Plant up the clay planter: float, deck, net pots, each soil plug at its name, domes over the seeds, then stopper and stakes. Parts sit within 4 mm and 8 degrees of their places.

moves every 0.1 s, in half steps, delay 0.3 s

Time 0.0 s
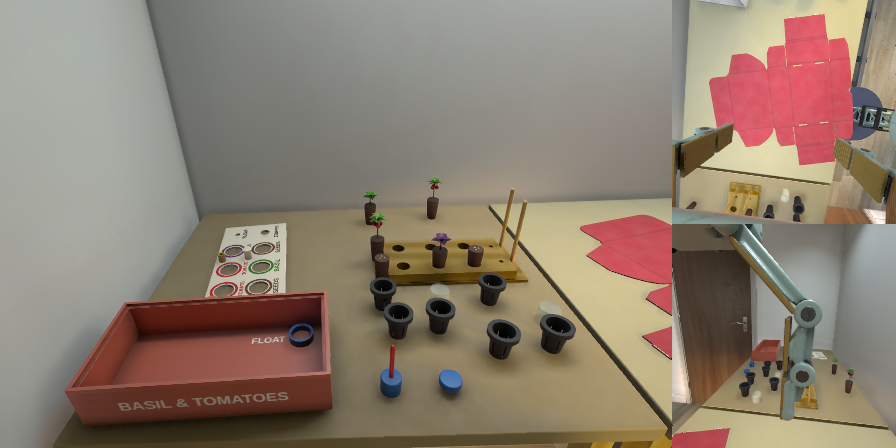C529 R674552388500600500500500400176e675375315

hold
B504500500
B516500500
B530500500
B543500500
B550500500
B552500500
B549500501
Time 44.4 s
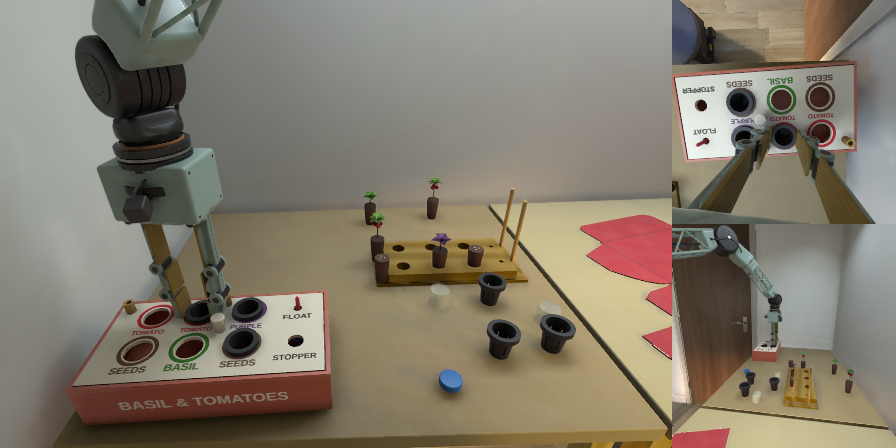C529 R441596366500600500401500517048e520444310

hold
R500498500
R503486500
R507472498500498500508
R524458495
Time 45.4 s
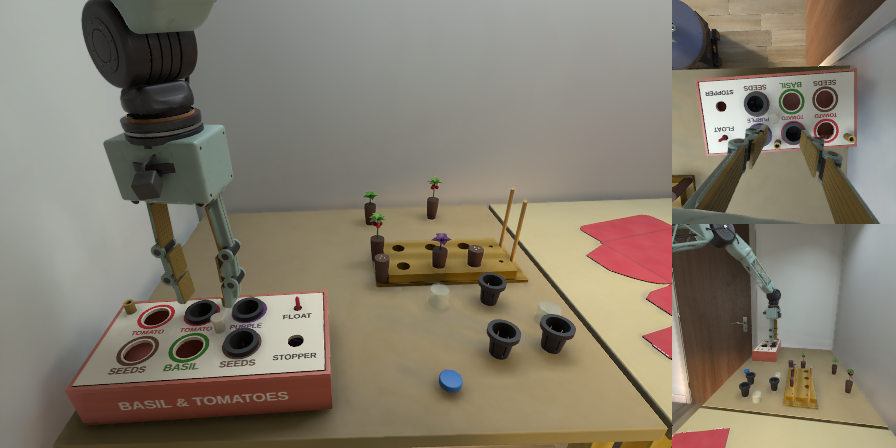C529 R448587365499600501401499517064e524435308

R611506480
R611506482
R611506485
R612508488
R610508490
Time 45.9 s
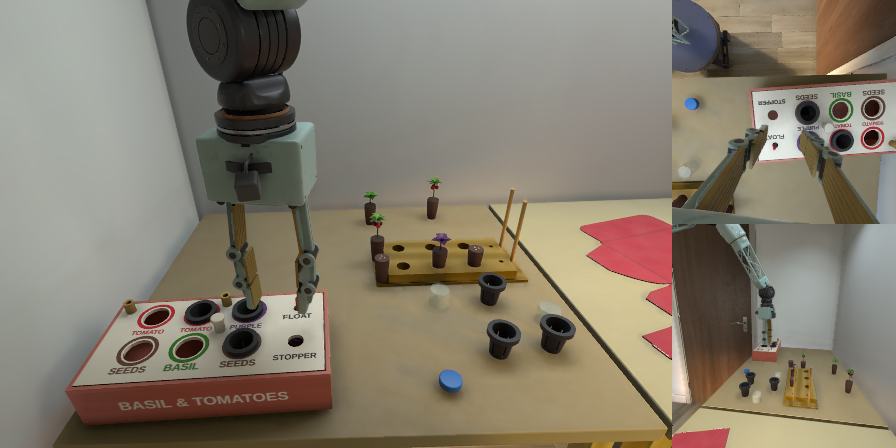C529 R478587359498600502401498517064e538416307

R612508491
R612506494
R612508497
R613508501
R612506502
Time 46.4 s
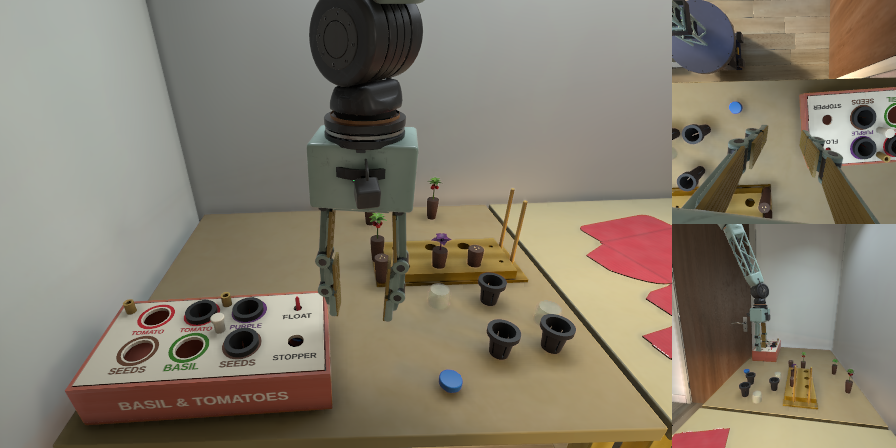C529 R508589355498600501401498517064e552405310

R610506504
R612508505
R608510509
R599512510
R577520507
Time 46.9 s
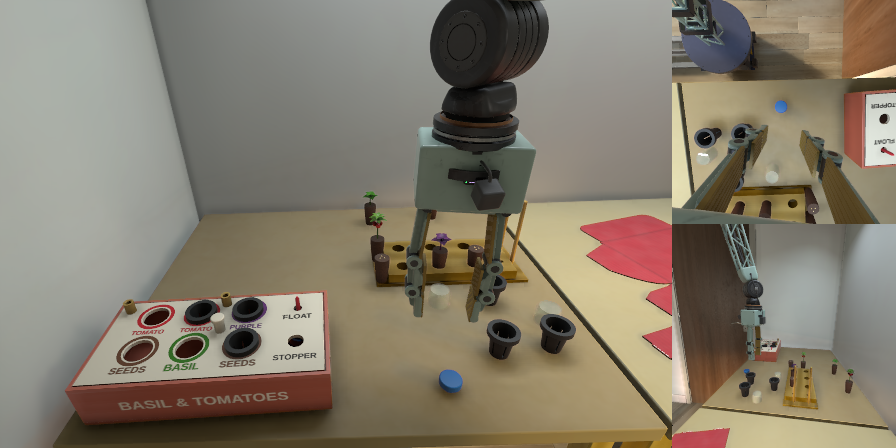C529 R539591356498600501401498517064e567399317

R554528505
R530528504
R513522501
R503514500
R500508500
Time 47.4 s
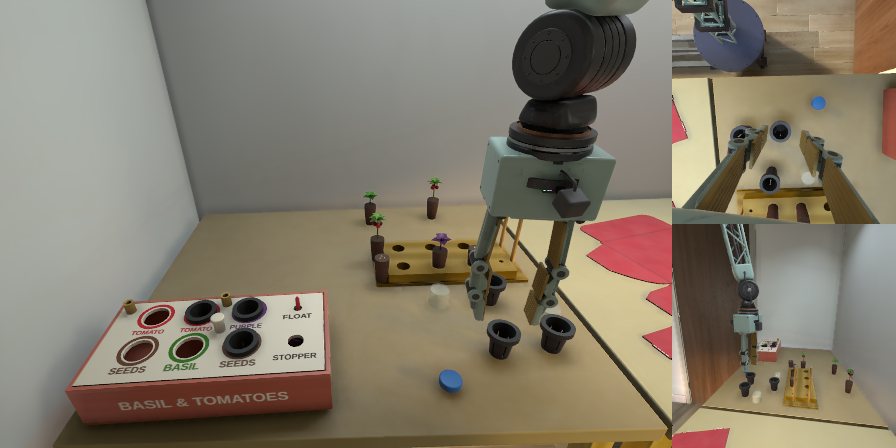C529 R560596358499600500401499517064e580398325

R500504500
R500500500500500500500
hold
hold
R500514503
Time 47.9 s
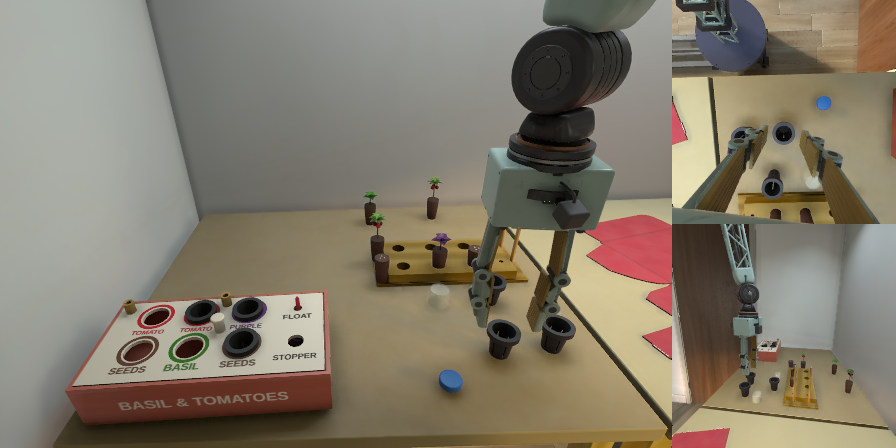C529 R561599357500600500401500517064e579401328

R501526504
R501530504
R501522501500500500480
R500514500
hold
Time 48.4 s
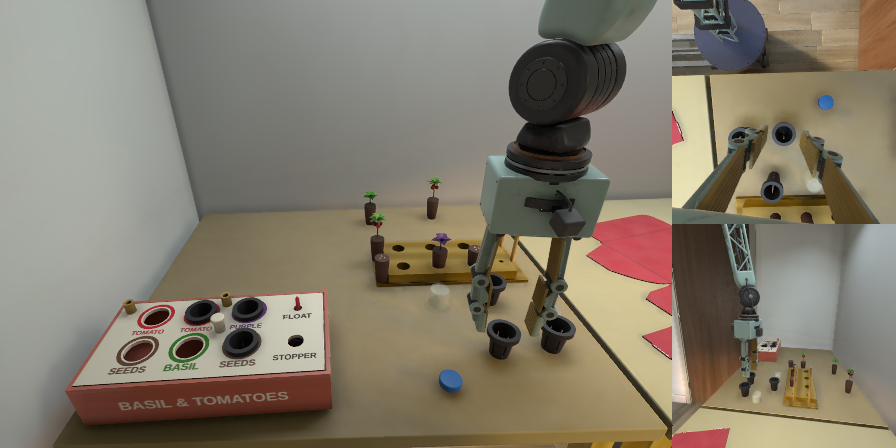C529 R561602358500600500401500517064e578404330

R500500500
R500500500
hold
hold
hold
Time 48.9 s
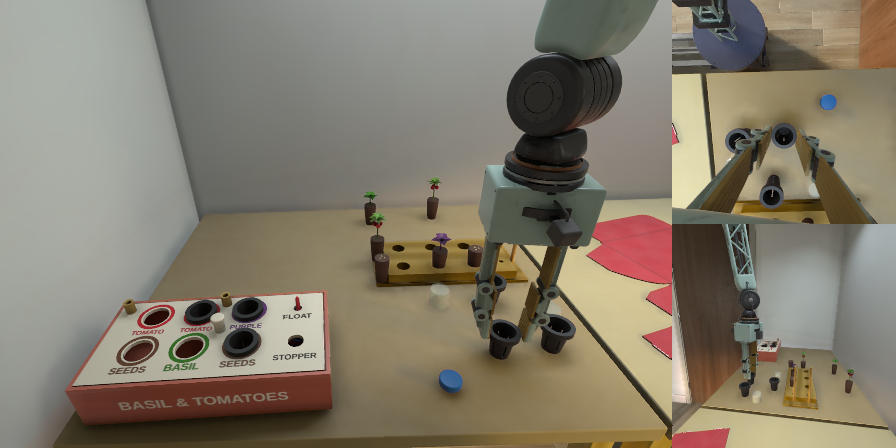C529 R561605358500600500401500517048e577406332

hold
R499488499
R494474500
R474458498500502500500
R452452495500504500500
R425456494499506499500
R407466493499508499500
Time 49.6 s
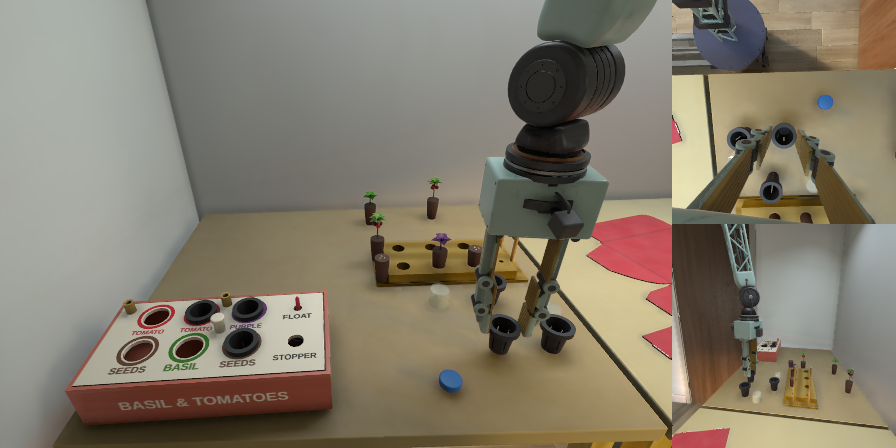C529 R560601358500600500402500517048e578404330

R395474493499510501500
R392474491500510503500
R395476491501508504500
R397476492500508503500
R397474492499510504500
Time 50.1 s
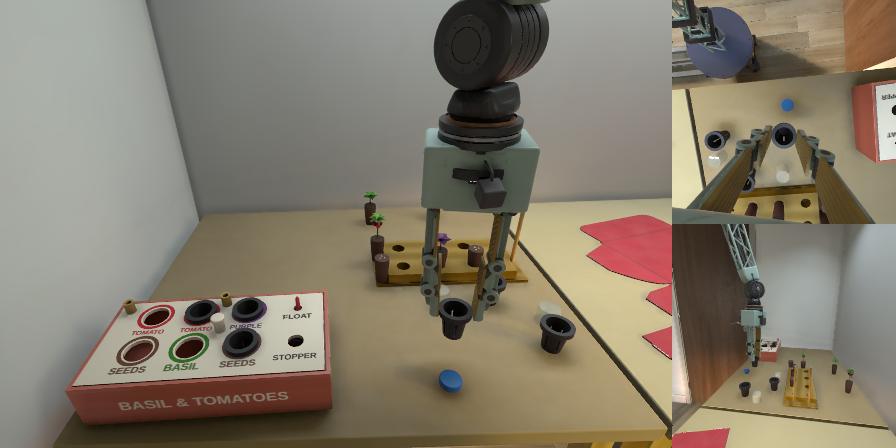C529 R537590356502600500403502525048e568399318

R397474492499510504500
R397476492501508504500
R395476491501508504500
R397476492500510503500
R395476493499510504500
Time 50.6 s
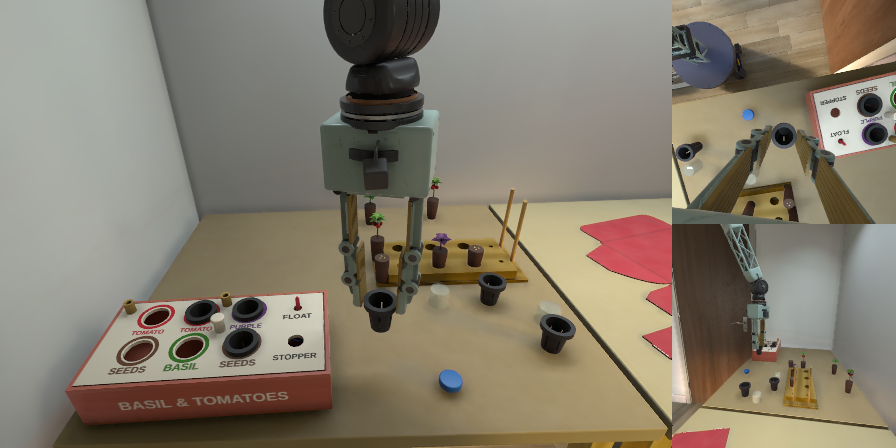C529 R509583354502600500406502533048e556401309

R397476492499508504500
R397476492501508504500
R397476492501510504500
R397476492501510504500
R397480492500508503500
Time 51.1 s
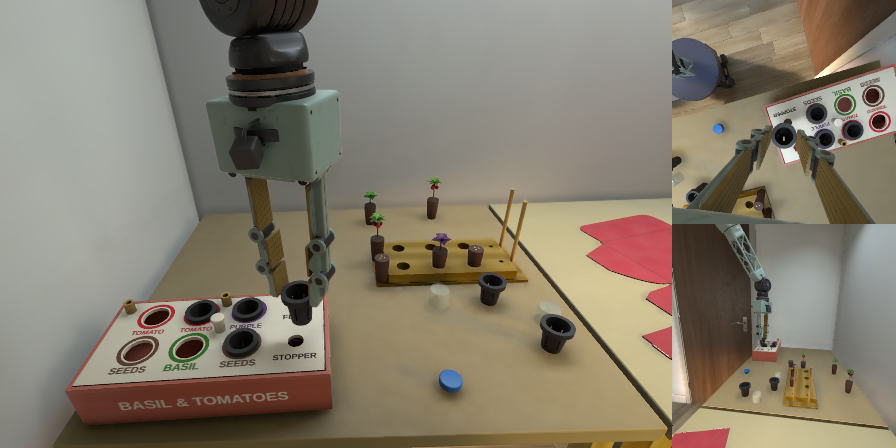C529 R481576352502600500409502541048e544406302

R395488493500508503500
R405508495500506503500
R419528494501504504500
R448542497
R472544498
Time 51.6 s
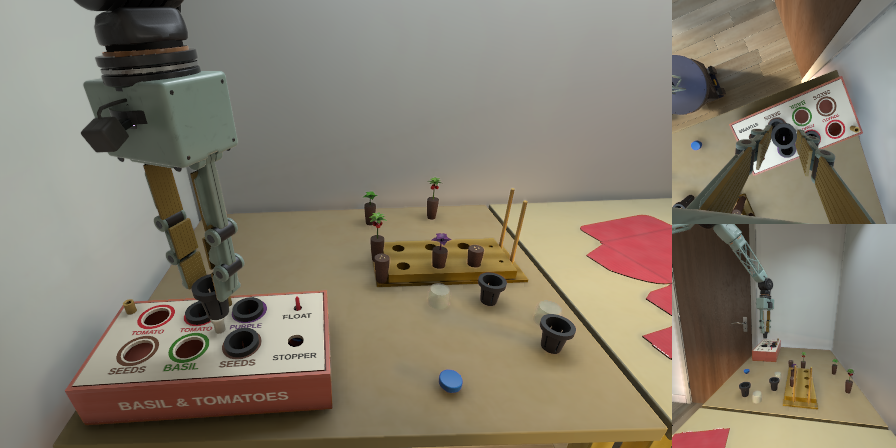C529 R452571349502600499413502549048e532415298

R490534502
R499522501
R501512501
hold
R500504500
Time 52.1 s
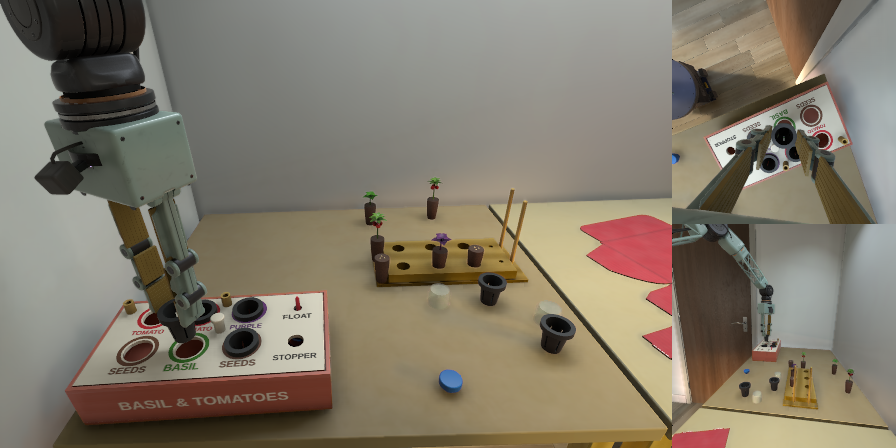C529 R442580349501600500413501550048e523427298

hold
hold
hold
R501508501
R501520501
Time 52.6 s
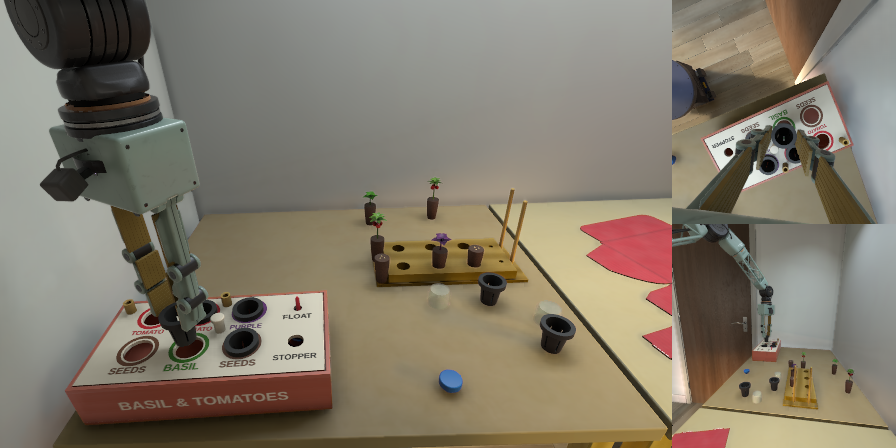C529 R442582349500600500413500550048e523428298

R500540500
R500550500
R500552500
R500540500
R501528499
R500520500
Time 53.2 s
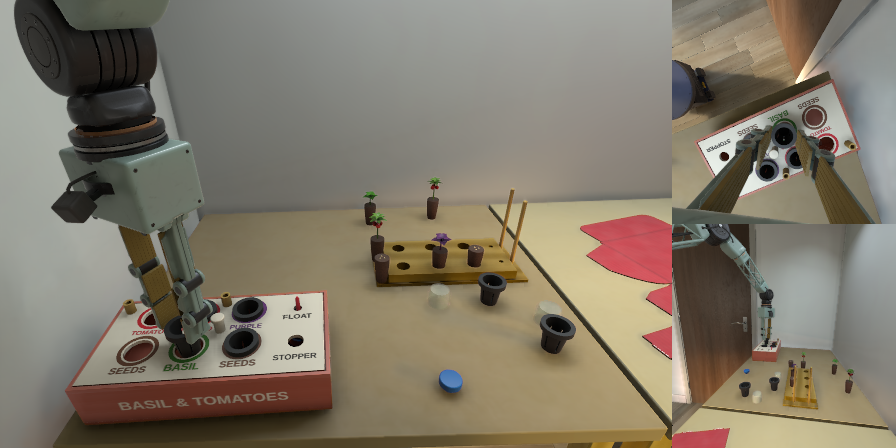C529 R442589349501600500413501550048e520432300

hold
hold
hold
R500500500500500500510
R500500500500500500508
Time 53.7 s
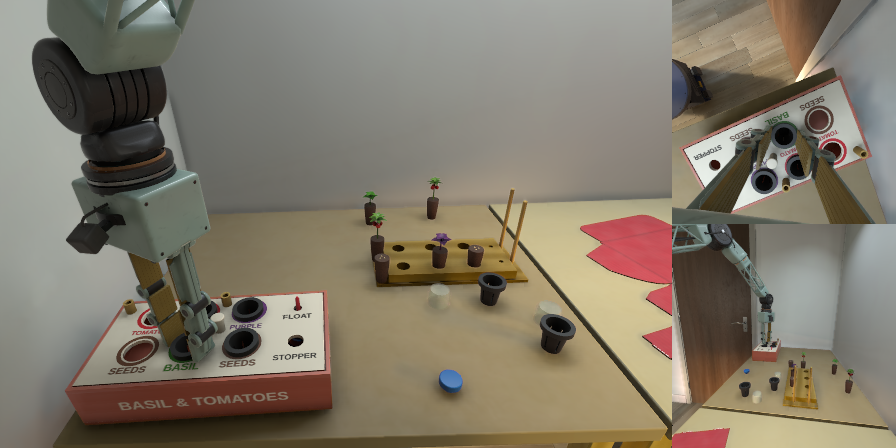C529 R442596349500600500413500550048e519436301

hold
hold
R501494499
R501484499
R510468504500500500508
R527452509
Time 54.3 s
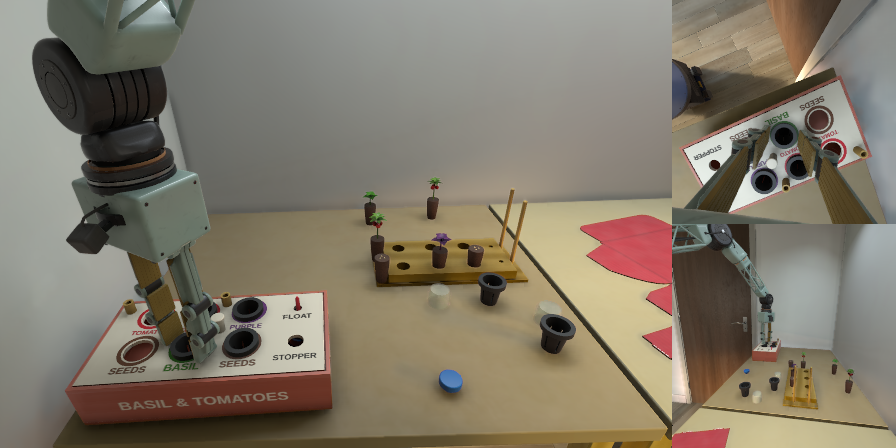C529 R442596349500600500413500550056e519436301

R553452517
R578466525
R595488531
R601498534
R600500532
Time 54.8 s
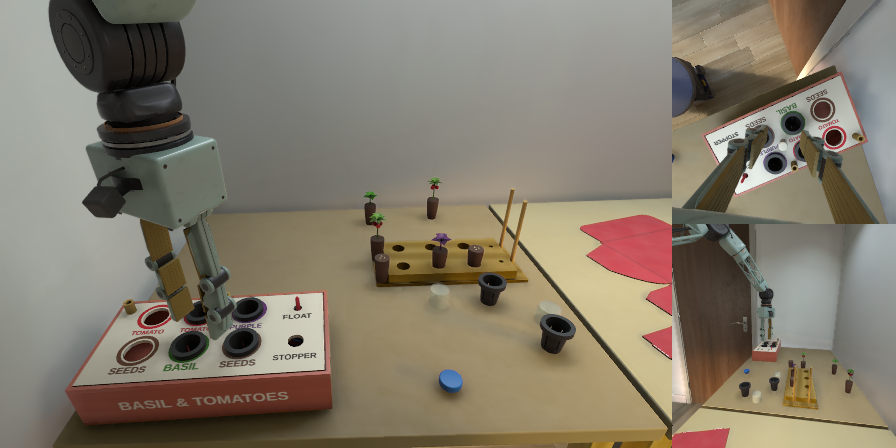C529 R450586351500600501413499550064e524427301

R600502532
R602502532
R601504531
R600504532
R600504532
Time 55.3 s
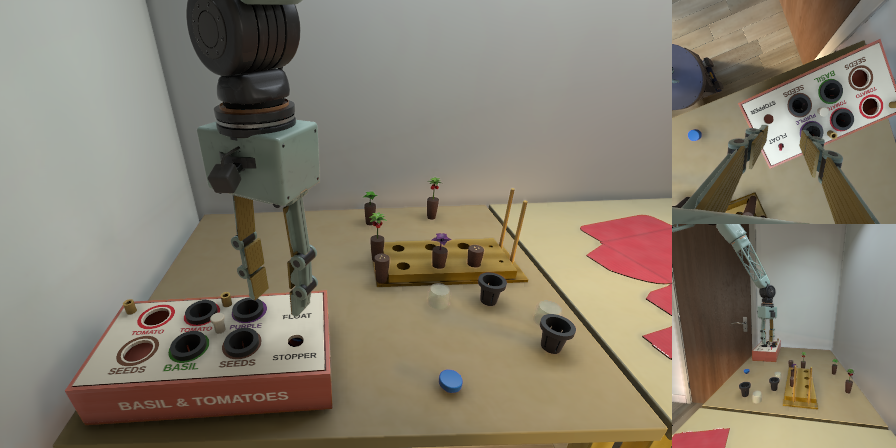C529 R478586360499600500413499550064e539416308

R601502534
R601502534
R601502534
R600504532
R600502532
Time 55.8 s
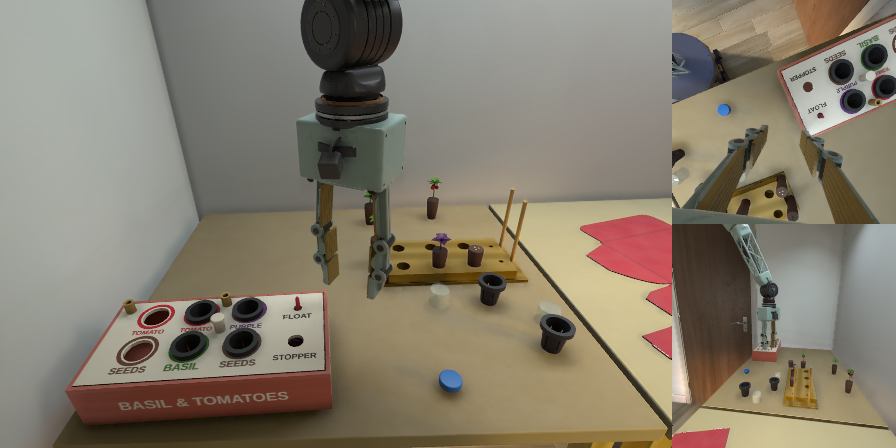C529 R505587369499600500413499550064e553409316

R600502532
R601504534
R601504534
R600504532
R601502531
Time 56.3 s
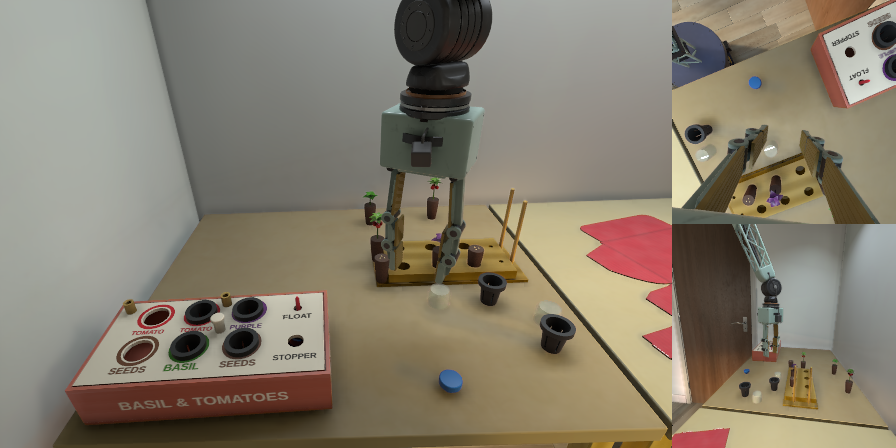C529 R533588378499600500413499550064e569404324

R595508531
R587520528
R567532523500500497500
R541538515
R519536507
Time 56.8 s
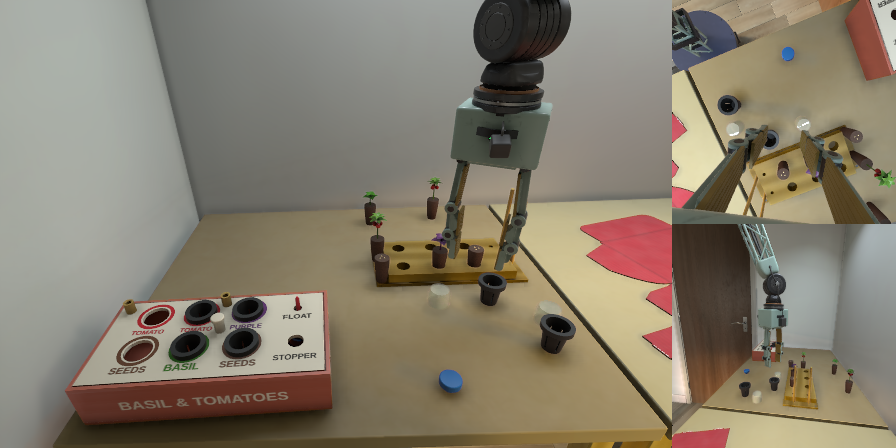C529 R560589386499600500413499550064e586402333

R507528501
R501514501
R500508500
hold
hold
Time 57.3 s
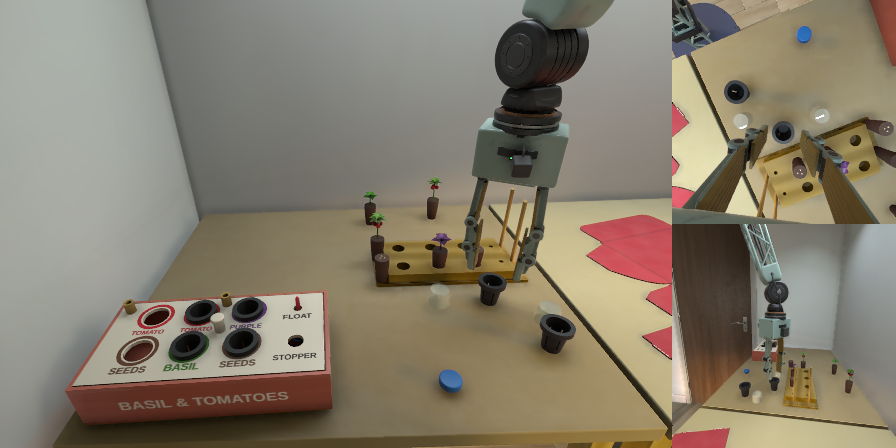C529 R568598389499600500413500550064e590408340

R500500500
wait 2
R500512500
R503526500
R503530500
R501522501500500500480
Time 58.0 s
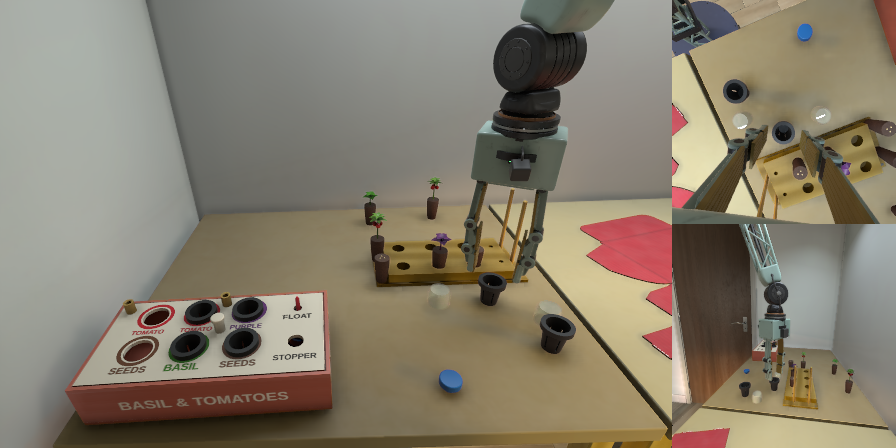C529 R568599389500600500413500550064e590409341

R500512500
R500508500
hold
hold
hold
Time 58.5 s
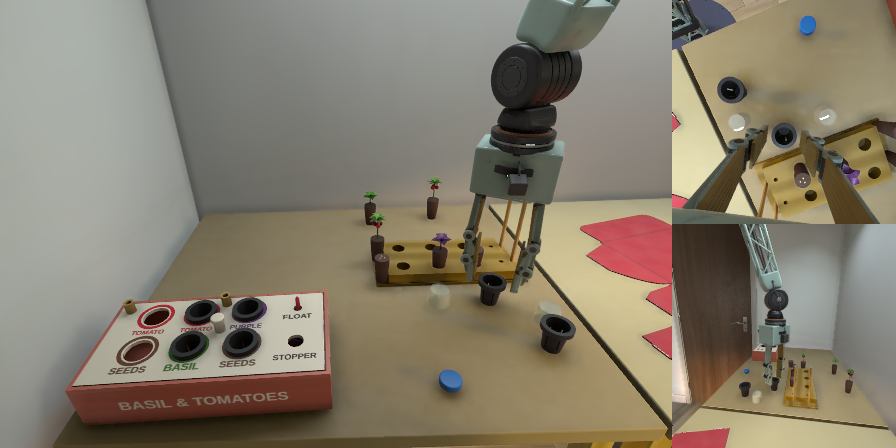C529 R569605389500600500413500550060e589413344

hold
R500488500
R497472500
R489448495
R477432492
R457426481
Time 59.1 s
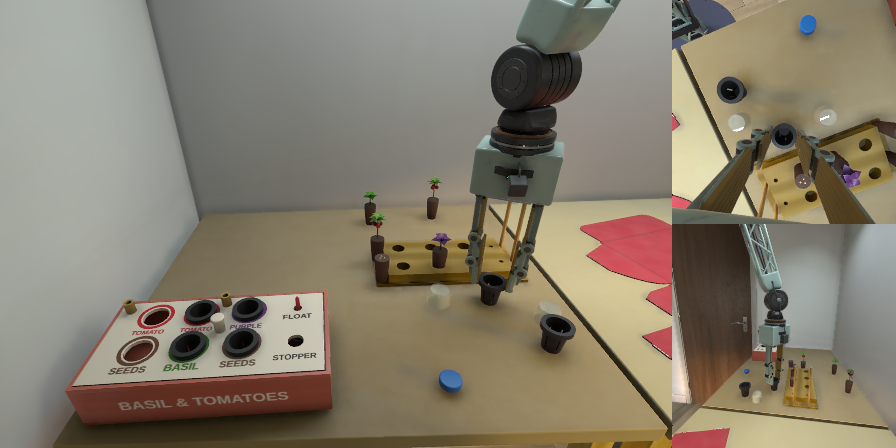C529 R569604389500600500413500550047e589413343

R434434473499502499500
R417450465499504499500
R409464459
R404478458499504501500
R402486458
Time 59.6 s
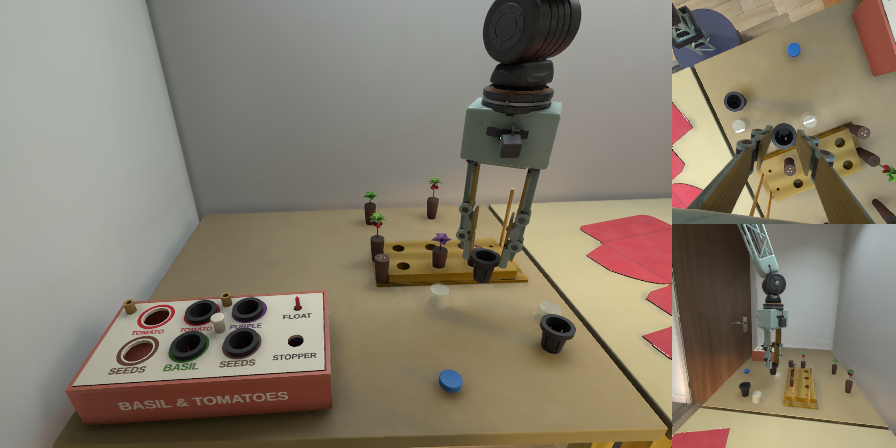C529 R560587385500600501414500551047e587401332

R400490459499504504500
R399494461
R400492462497504503500
R399492464
R399494466500504503500
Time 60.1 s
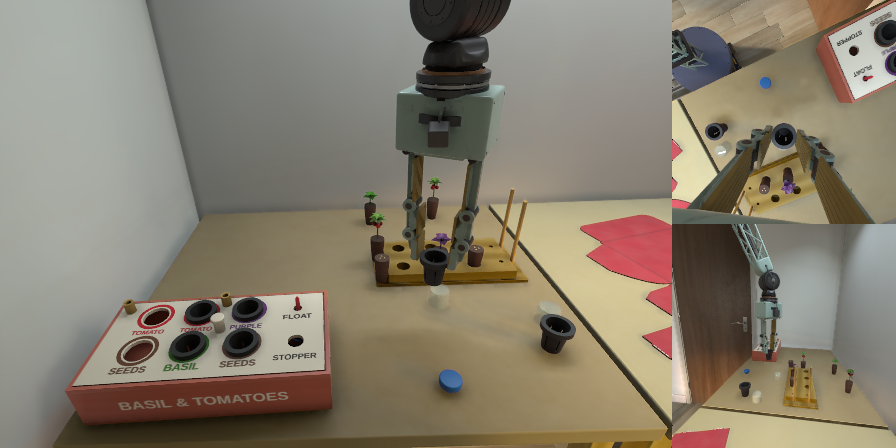C529 R534581374501600501416501554047e572399320

R398494468
R398492471500502503500
R398492471499504504500
R398492474499504504500
R396494475500504503500
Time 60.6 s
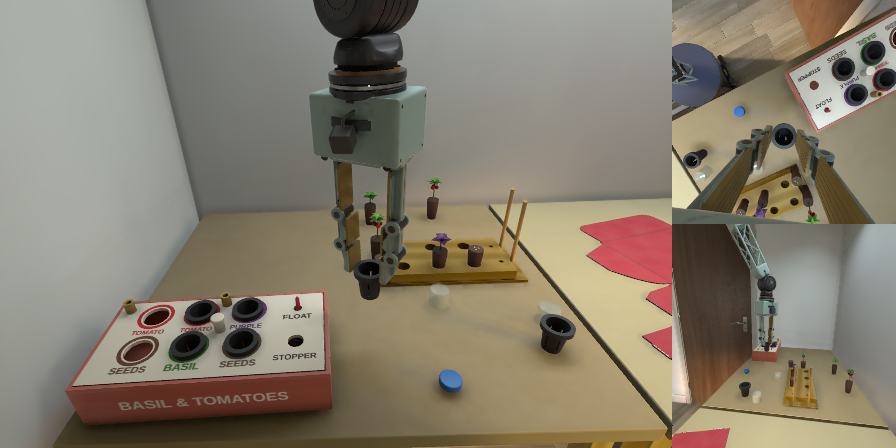C529 R506578365502600500418501557047e556402311

R396494475500504503500
R396492478
R398492479500502506500
R396494481500504506500
R395494482500504503500
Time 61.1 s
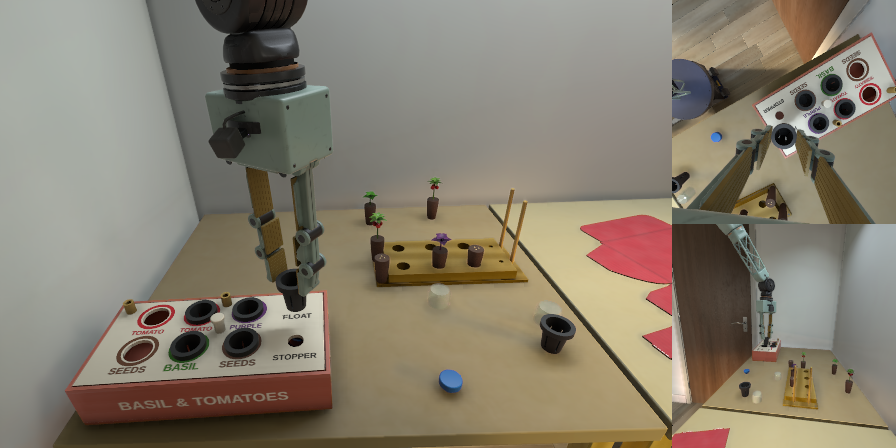C529 R478576357502600500420502560047e542409304

R394494484500504503500
R394494484
R396496483501504504500
R402506486
R414518489501502504500
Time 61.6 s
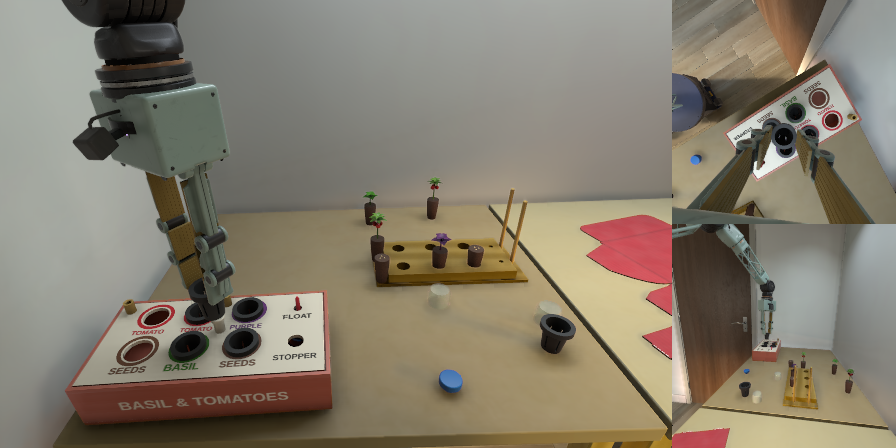C529 R449574352502600499422502562047e528421299

R440530493
R465538496
R486532500
R496522501
R501510501
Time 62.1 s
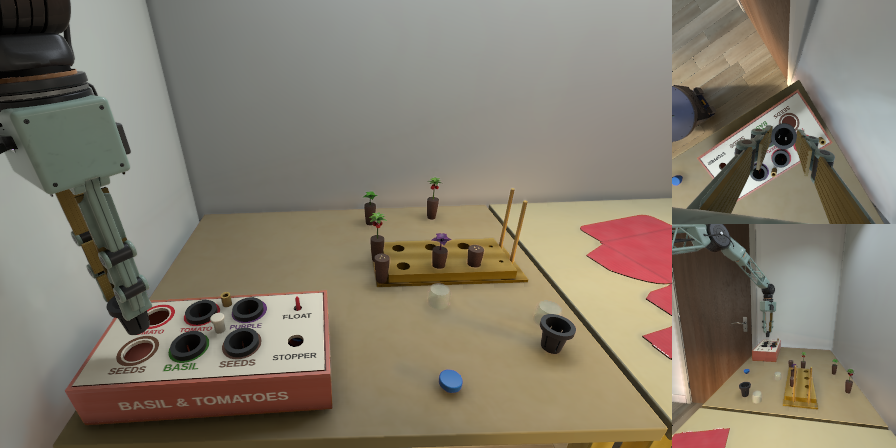C529 R425576348502600499423502564047e515438296

R501506501
hold
hold
hold
R499510501
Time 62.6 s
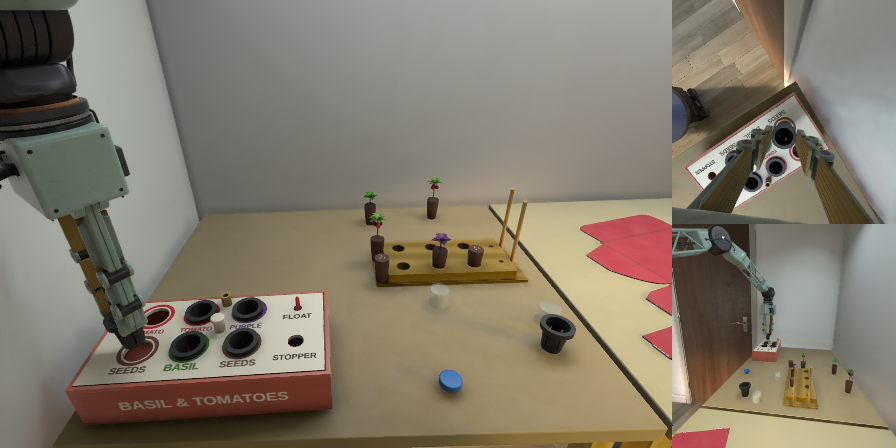C529 R423582348500600500423500564047e514441297

R499522501
R499540501
R500550500
R500552500
R500542500
R500526500
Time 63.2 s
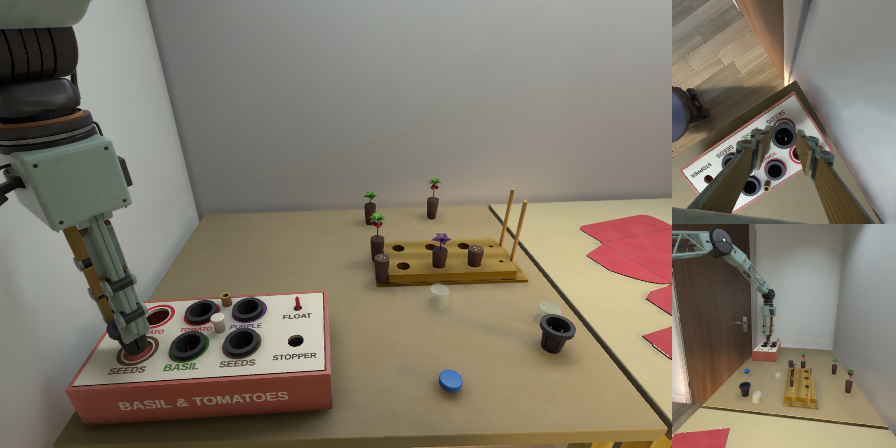C529 R423586348501600500423501564047e512444297

R500520500
hold
R500502500
hold
hold
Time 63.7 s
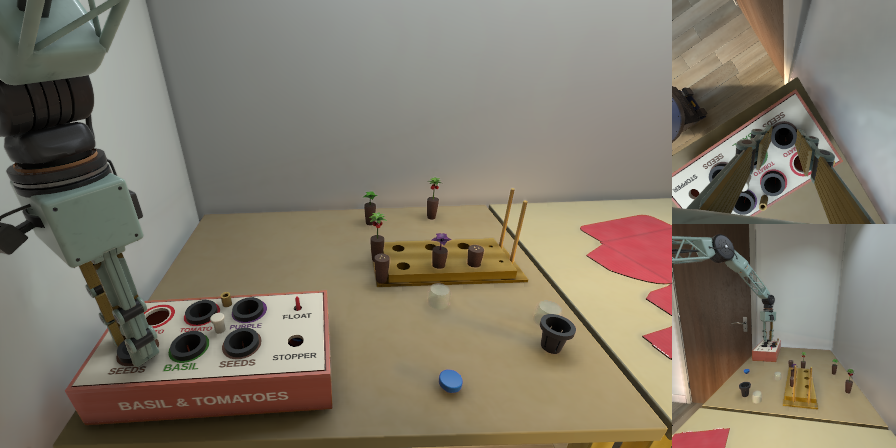C529 R423596348500600500423501564047e510450299

R500502500500500500510
R500502500500500500509
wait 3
R500500500
R500492500
R500480500
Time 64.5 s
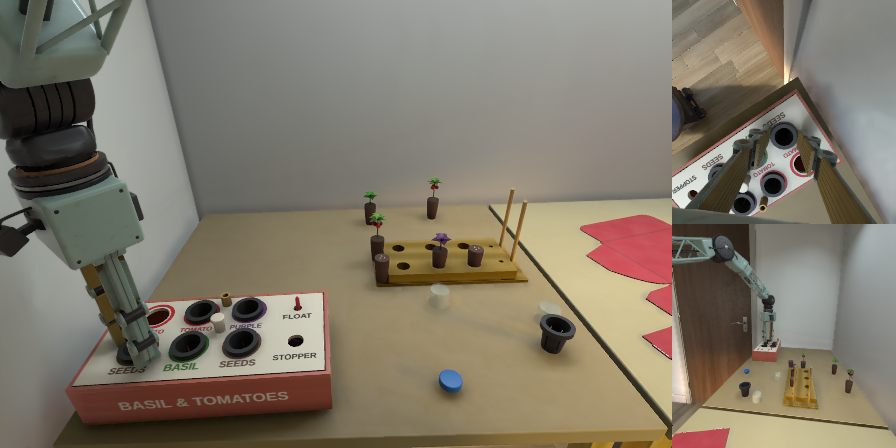C529 R423597348500600500423500564056e510450299

R513466501500500500508
R533452501500498500500
R559454505500494500500
R585466507500490500500
R602486509499488499500
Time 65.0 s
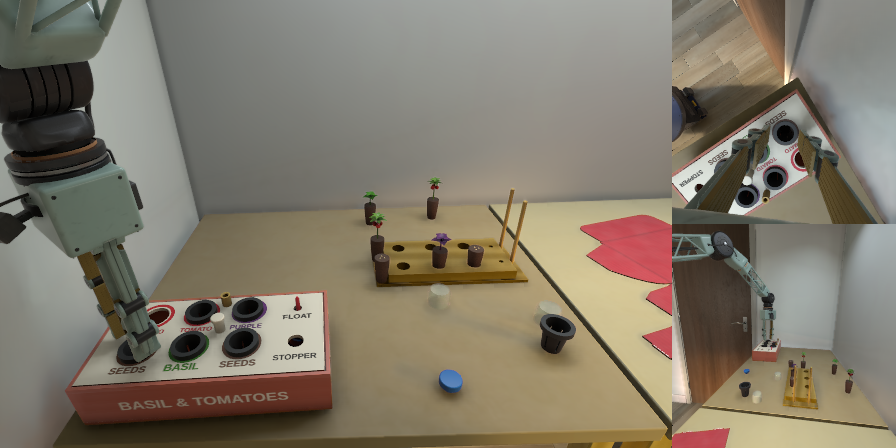C529 R425592348500600500423500564056e511447298

R608496507499486499500
R609500508497486497500
R609502508499486496500
R608502509499486496500
R609502508499486496500
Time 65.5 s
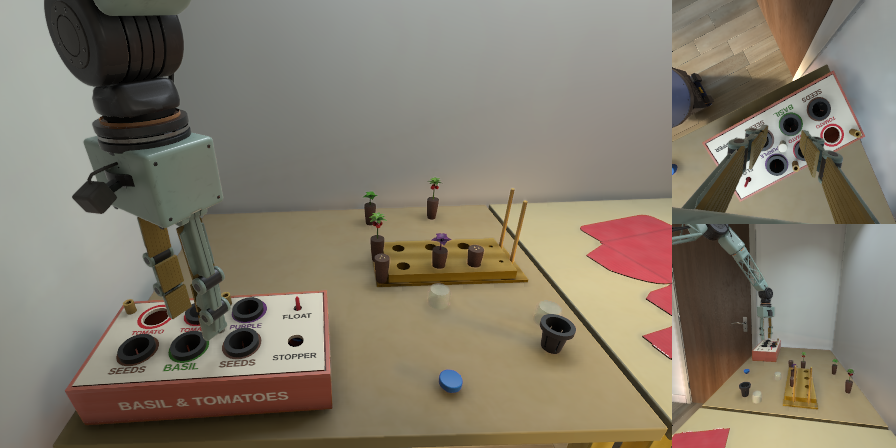C529 R450586350498600501417498555064e525426300

R610502509499486496500
R609504508499486496500
R606502508499486496500
R609502508500486494500
R609502508500486494500
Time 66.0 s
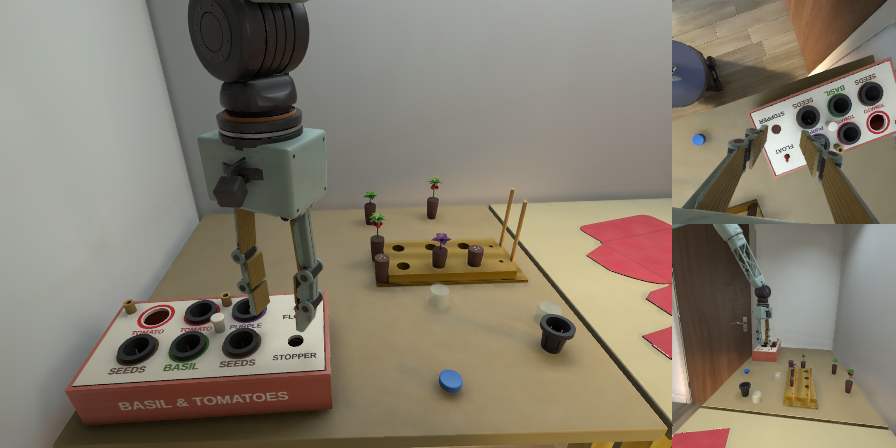C529 R480586352498600501410498544064e539412304

R608502509499486496500
R609504511499486496500
R608504509499486496500
R608502507499486496500
R608502509499486496500
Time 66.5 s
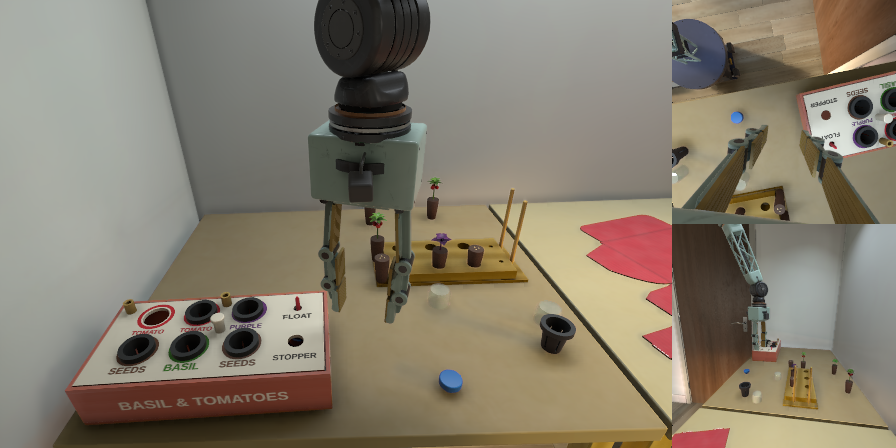C529 R509587354498600500405498531064e554403309

R608502509499486496500
R608504509500486494500
R609504508500486494500
R606502508500486497500
R608502509500486497500
